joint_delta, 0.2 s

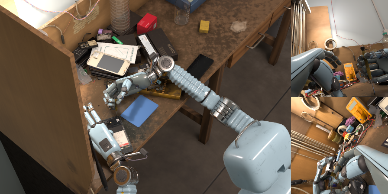R joints 91 36 -11 51 109 -72 44, 783 0 860, -52 84 12, 79 53 -31, 4, tips 17 76 127, 24 94 124, 7 100 128, -11 108 123, -28 111 106. L joints 63 51 -22 109 0 -35 81, 791 80 822, 59 -55 -60, -73 -6 -68, 108, tips 15 -30 126, 25 -155 128, 6 -155 127, -9 -63 72, -21 -61 62. Torso joints 69. Camera 79 683 2145, 39 -47 -79, -77 -64 0

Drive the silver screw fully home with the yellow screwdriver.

R505500500491500497496496t502507498i499492497m501500500r500500500l500499500 L498497501498496503500500t499502500r500500500l501500500
